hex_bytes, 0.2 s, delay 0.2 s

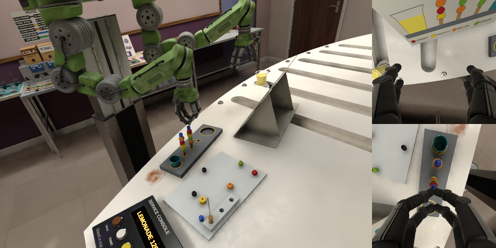R -47 442 748, 0 100 0, -91 0 42, 0, tips 19 -6 146, 18 7 147, -18 6 147, -18 -6 147. L 257 354 1103, 0 100 0, -79 0 -62, 126, tips 18 74 147, 18 -74 147, -18 -74 147, -18 74 147. Base. Camera 595, -7 52 85, 99 14 0

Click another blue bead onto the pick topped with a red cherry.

8017FD80F7FE80184CD308007628058008A98088008AC80F80075580F800800800800800800000800800800800800800800800800800800800800800800
